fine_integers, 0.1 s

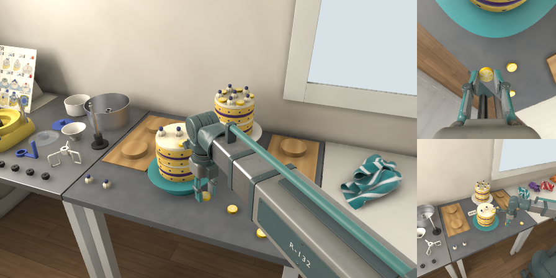R 487 -394 878, 0 -1 -100, -58 -81 1, 30. Base. Camera 240 240 1523, 29 -78 -56, -94 -34 -1
48671,-39412,87808,29769,-9589,-2,3023,0,0,0

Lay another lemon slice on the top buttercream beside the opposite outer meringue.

51394,-39263,93750,29782,-9598,-52,2952,-13,1,0
